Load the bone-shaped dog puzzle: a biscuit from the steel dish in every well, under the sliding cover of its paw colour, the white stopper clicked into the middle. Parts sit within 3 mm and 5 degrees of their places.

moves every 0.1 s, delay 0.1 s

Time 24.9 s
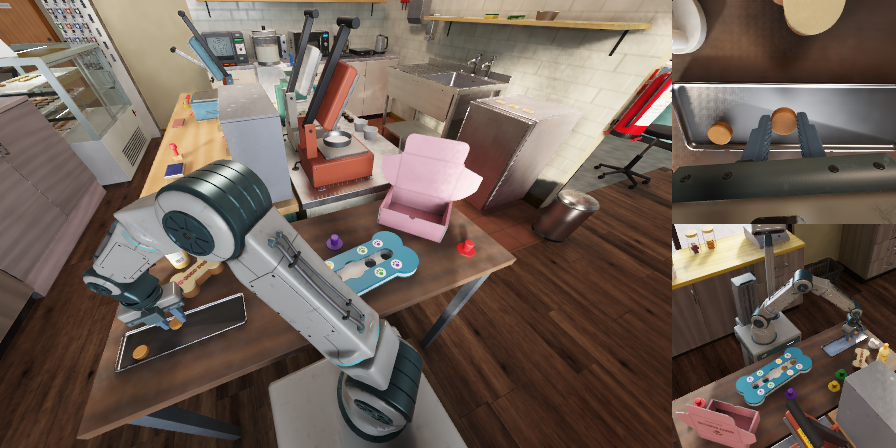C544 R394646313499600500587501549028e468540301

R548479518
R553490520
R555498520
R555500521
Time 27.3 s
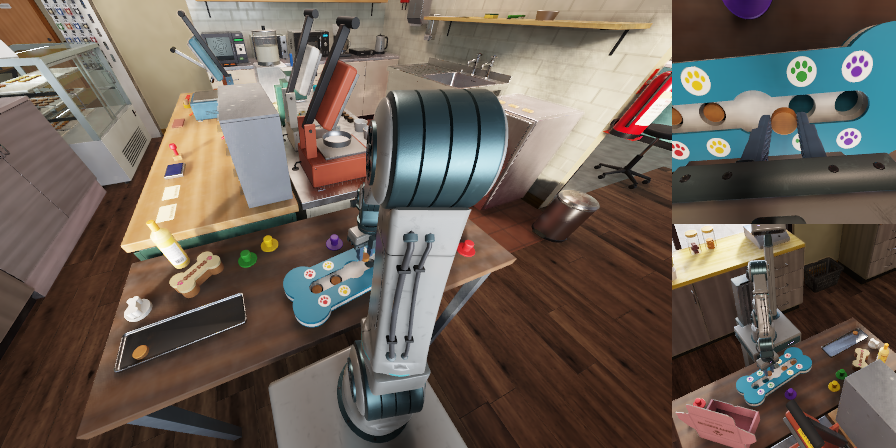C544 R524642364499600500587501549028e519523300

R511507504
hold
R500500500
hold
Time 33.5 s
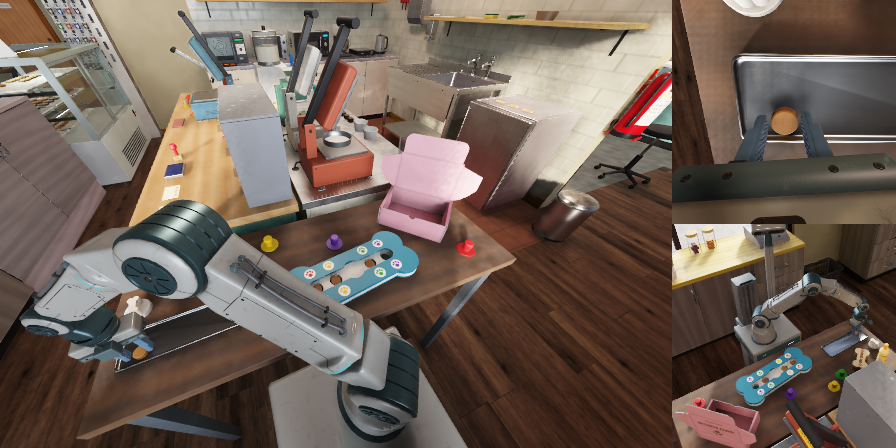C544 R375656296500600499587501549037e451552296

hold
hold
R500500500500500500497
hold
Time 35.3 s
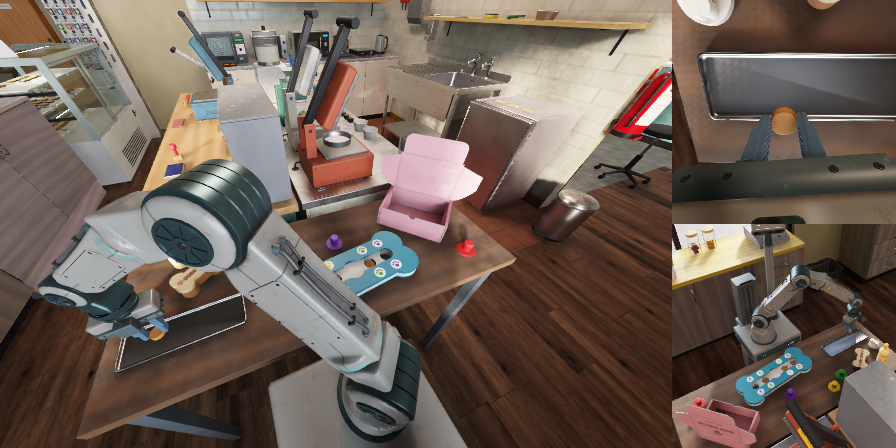C544 R395641305499600500587500549028e473535297

R555499524
R555500524
R554500525
R554500525
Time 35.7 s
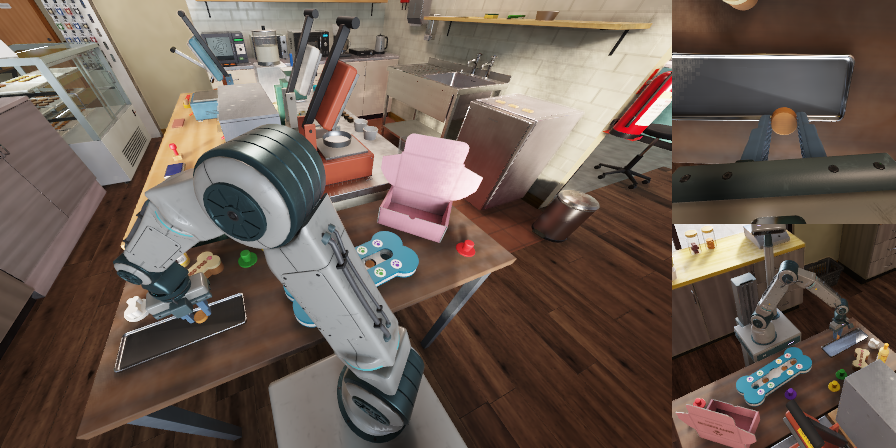C544 R417641315499600500587501549028e487528297

R554500525
R555499524
R554499524
R554500524
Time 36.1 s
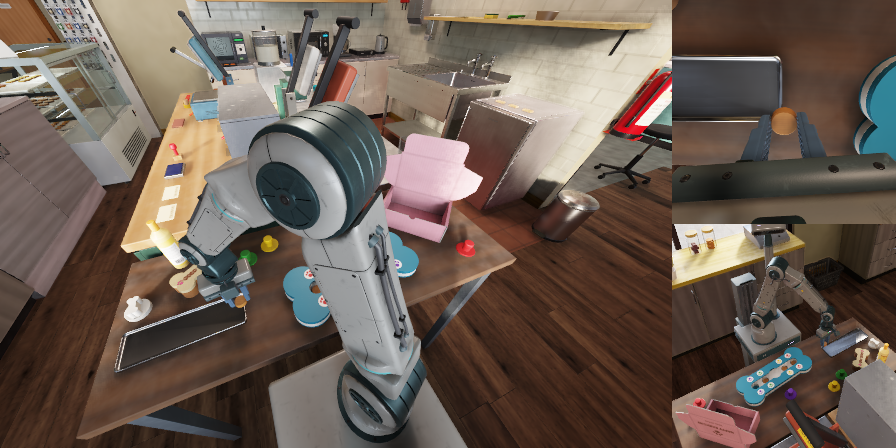C544 R439641326499600500587501549028e500524294

R554500525
R554500525
R554500524
R554500524
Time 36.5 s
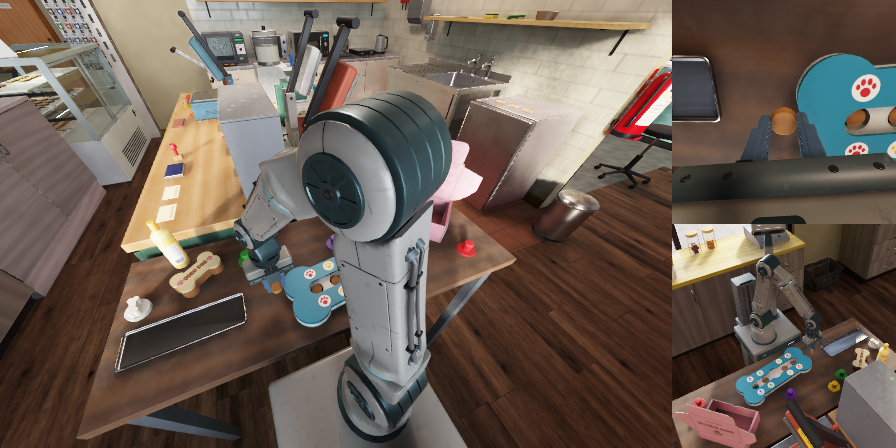C544 R462641336499600500587501549028e509522291

R554499524
R555500524
R554500525
R554500525
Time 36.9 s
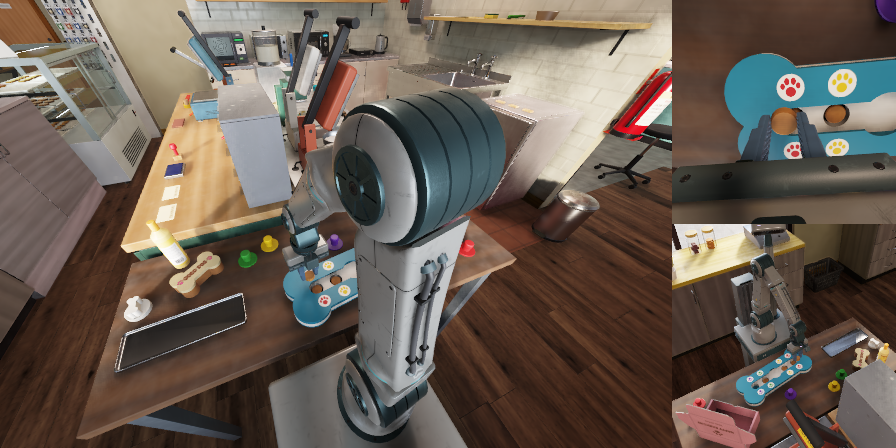C544 R484641347499600501587501549028e514521290

R554500525
R554500524
R554500525
R554500525
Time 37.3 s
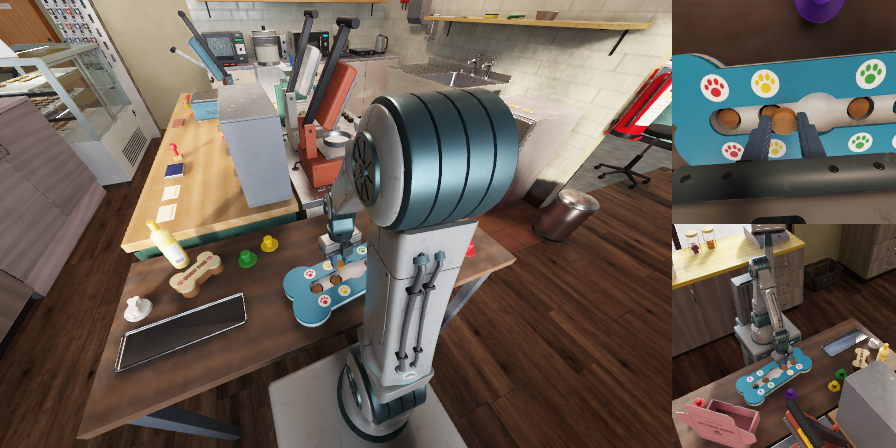C544 R506641357499600501587500549028e517522294

R555500525
R554500524
R551502523
R545504520
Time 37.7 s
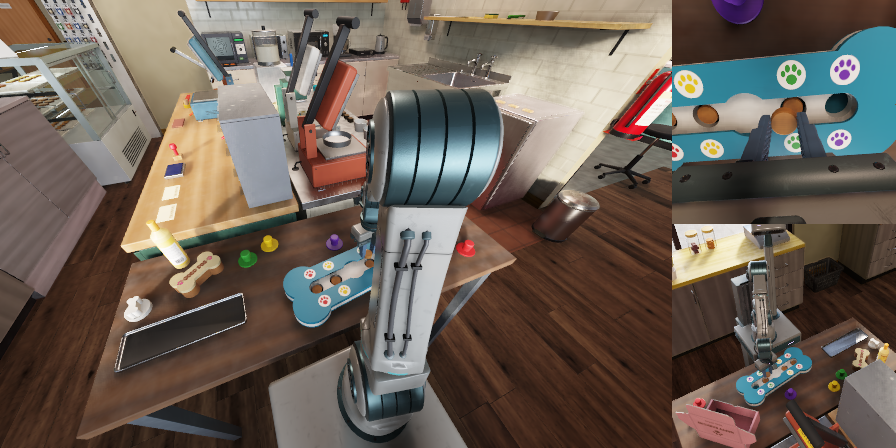C544 R528641367499600501587500549028e520524303

R534507515
R522509510
R510507505
hold
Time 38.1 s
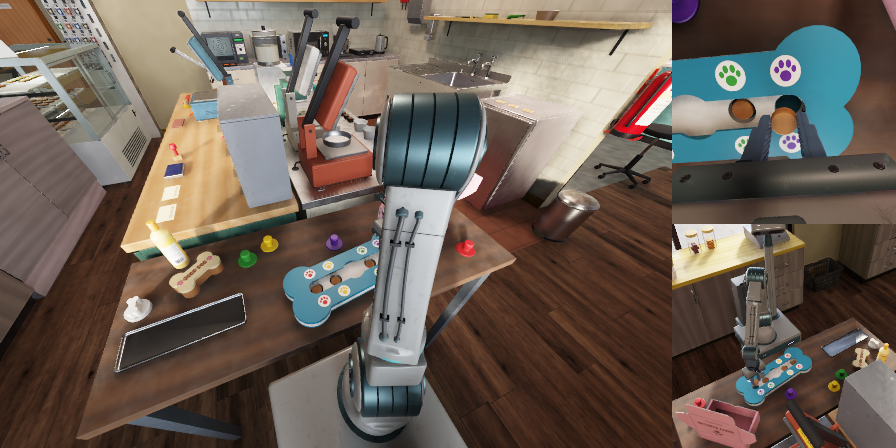C544 R541644373499600501587500549028e522526310

hold
hold
R500506500
R499512500
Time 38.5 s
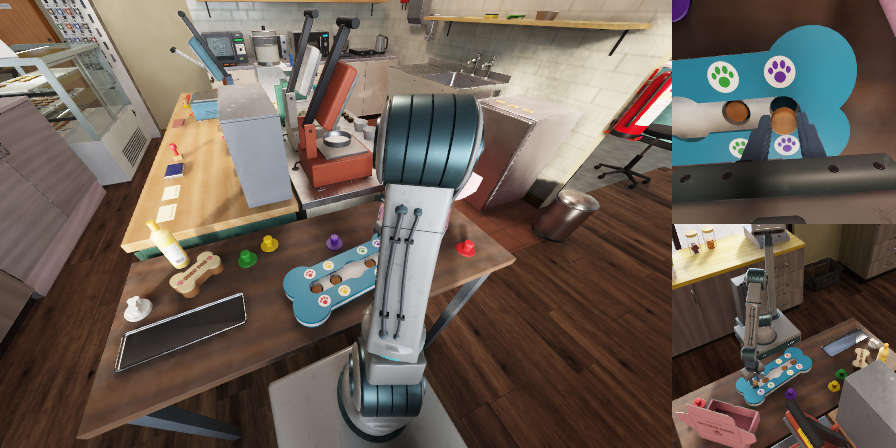C544 R541644373500600501587500549028e522526311

R499513500
R500510500
R500506500
R500504500500500500509
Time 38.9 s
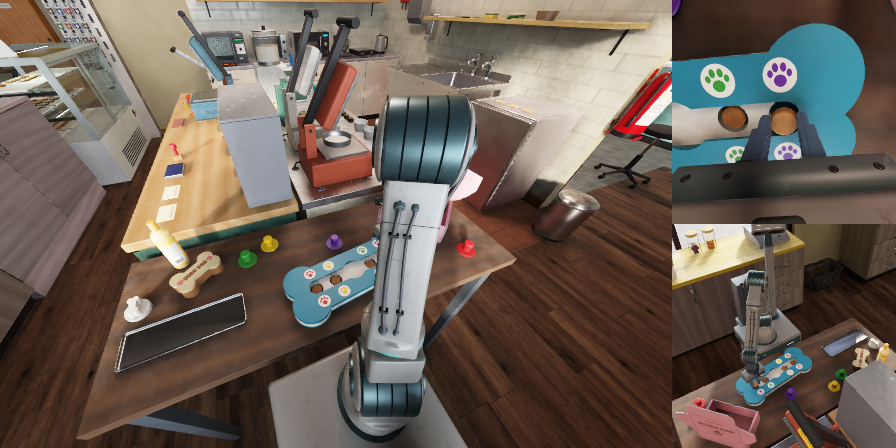C544 R541649373500600501587500549028e523528314

hold
hold
hold
hold
hold
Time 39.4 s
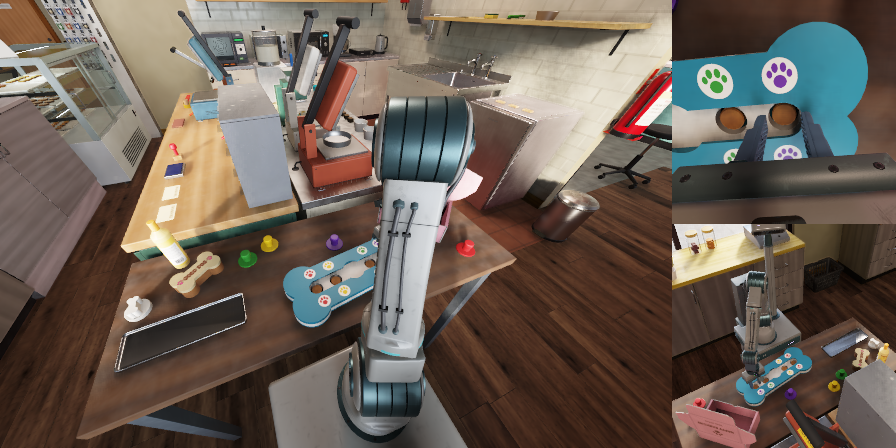C544 R541650373500600501587500549037e523528314

R495489502500500500512
R488479505
R473479511
R460488515
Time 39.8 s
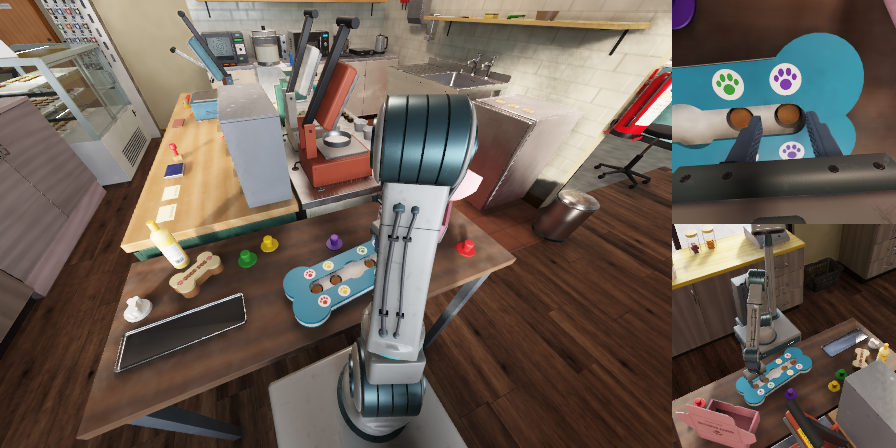C544 R536643375500600501587500549049e521526311

R452495519
R451497519
R451498519
R451499519
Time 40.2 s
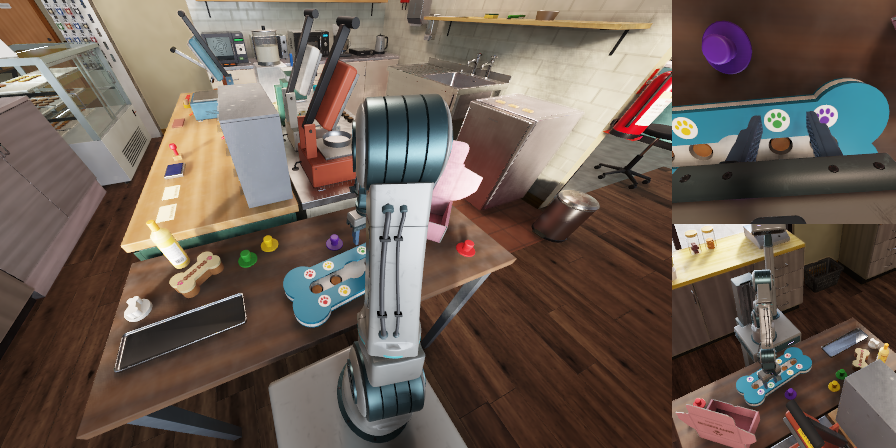C544 R516642383500600501587500549049e514528314

R454501518
R459502516
R469505512
R479508508
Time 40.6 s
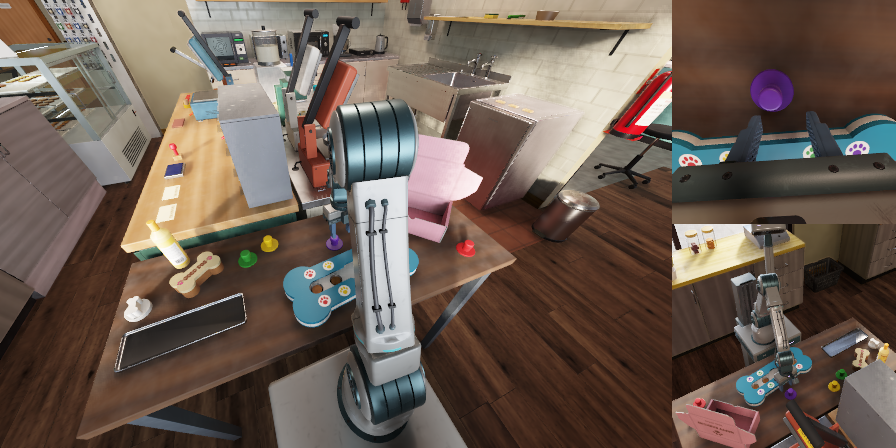C544 R499643389500600500587500549049e508531319

R489506504
hold
hold
hold
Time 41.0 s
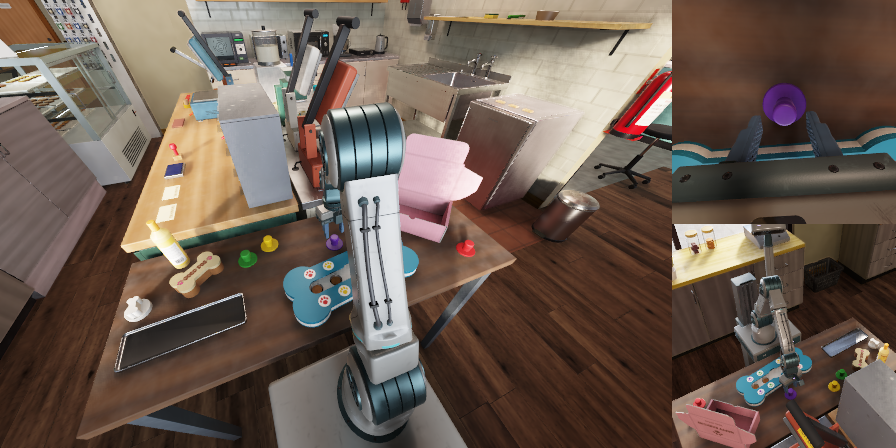C544 R496644390500600501587500549049e507532321

hold
R501510500
R501519500
R500522500
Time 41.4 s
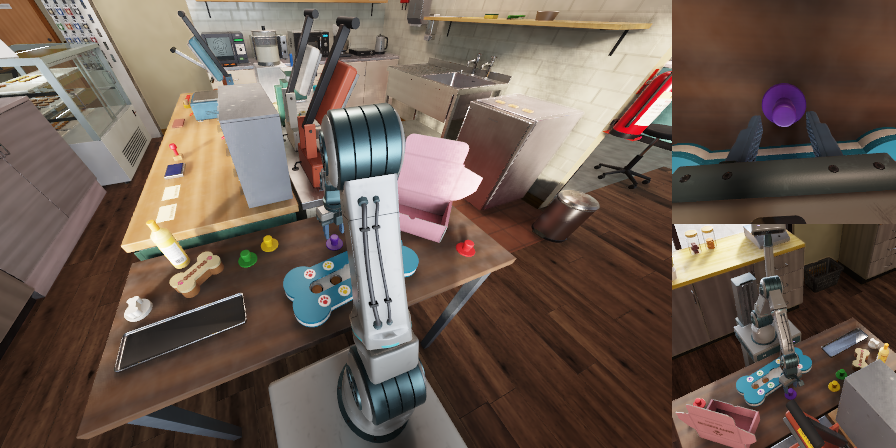C544 R496648390500600501587500549049e506533323

R500517500
R500510499
R500505500
R500502500
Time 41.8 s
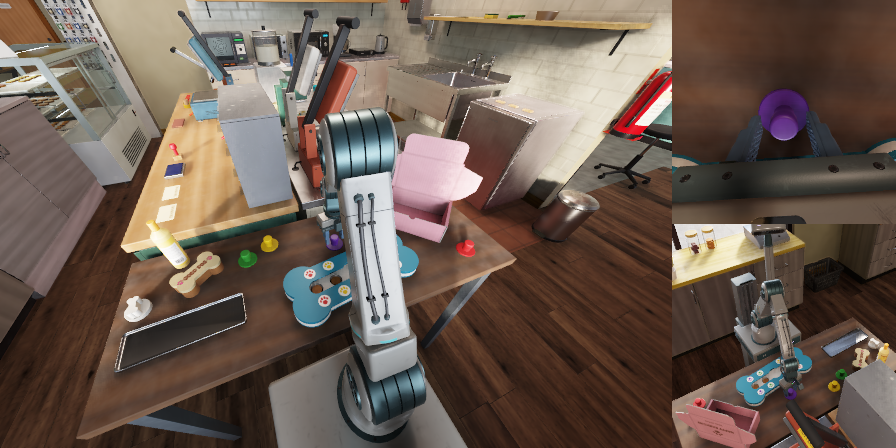C544 R496653390500600501587500549049e506535325

hold
R500500500499500500460
R500500500499500500460
R500500500500500500460
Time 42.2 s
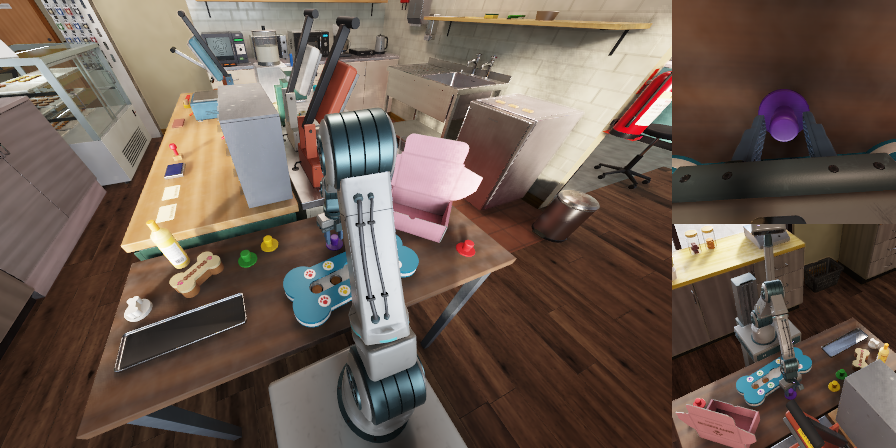C544 R496653390500600500587500549029e506535326

hold
R500498500
R500488500
R501476499
